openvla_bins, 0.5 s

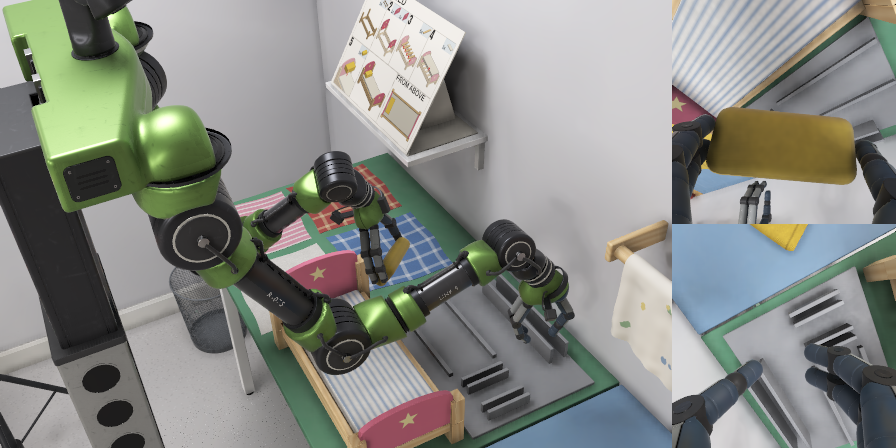R 393 207 1498, 8 79 61, -100 10 1, 36, tips 0 -28 146, 12 26 146, -12 26 147. L 109 68 1586, 37 86 36, 37 -49 79, 124, tips 0 72 145, 12 -68 148, -12 -71 147. Base. Camera 1292, -8 -79 -61

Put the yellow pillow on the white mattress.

128 128 128 128 128 128 74 128 128 128 128 128 128 128 128 128 104 152 142 176 138 179 222 128 128 128 128 128 128 128 128 128 128 128 128
